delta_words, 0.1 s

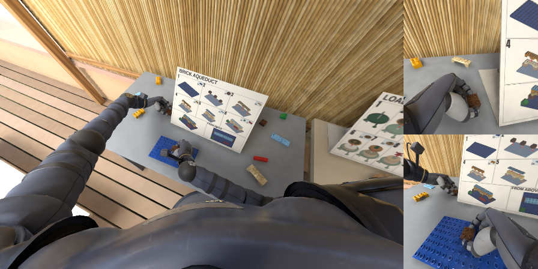R -133 622 276, -58 78 25, 38 -1 92, 14, tips 17 27 124, 15 67 124, 6 45 63, -10 43 56, -22 42 51. L -200 623 525, 59 79 -19, -31 0 -95, 17, tips 15 -24 124, 15 -69 126, 6 -43 74, -10 -40 66, -22 -39 60. Base. Head -8 60. Camera 1385, 0 87 50, 100 0 0

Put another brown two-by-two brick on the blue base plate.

R down 10 tipnear 1 tipright 1 close 14t501524492i503479493r500500500l500500500 L left 1 down 1 away 1 tipaway 0 close 16t500497500i500505500m501500500r500500500l500500500 B500500500 E500500
